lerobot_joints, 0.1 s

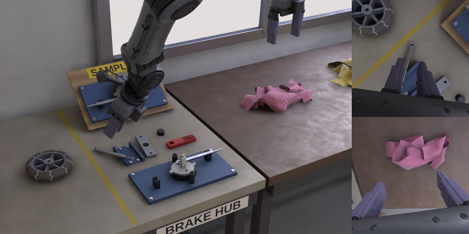R joints 31 -10 -16 57 -36 -89 -141, 553 -25 237, 0 0 -100, 28 -96 0, 94. L joints 24 50 -64 62 -18 -34 -64, 463 531 87, 35 34 -87, 69 -73 -1, 27. Torso joints 725. Base. Camera -606 781 759, 80 -32 -50, -37 -93 0
{"right_j1.pos": 31.4, "right_j2.pos": -9.7, "right_j3.pos": -16.0, "right_j4.pos": 57.0, "right_j5.pos": -36.2, "right_j6.pos": -89.3, "right_j7.pos": -141.2, "right_grip.pos": 100, "left_j1.pos": 24.4, "left_j2.pos": 50.3, "left_j3.pos": -64.5, "left_j4.pos": 61.9, "left_j5.pos": -18.1, "left_j6.pos": -33.6, "left_j7.pos": -64.0, "left_grip.pos": 28, "t1.pos": 724.9, "forward.pos": 0.0, "left.pos": 0.0, "turn_left.pos": 0.0}

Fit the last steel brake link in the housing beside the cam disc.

{"right_j1.pos": 31.3, "right_j2.pos": -9.7, "right_j3.pos": -15.9, "right_j4.pos": 57.0, "right_j5.pos": -36.2, "right_j6.pos": -89.3, "right_j7.pos": -141.2, "right_grip.pos": 100, "left_j1.pos": 26.6, "left_j2.pos": 46.5, "left_j3.pos": -67.2, "left_j4.pos": 50.8, "left_j5.pos": -15.0, "left_j6.pos": -23.5, "left_j7.pos": -71.1, "left_grip.pos": 28, "t1.pos": 725.0, "forward.pos": 0.0, "left.pos": 0.2, "turn_left.pos": 0.0}
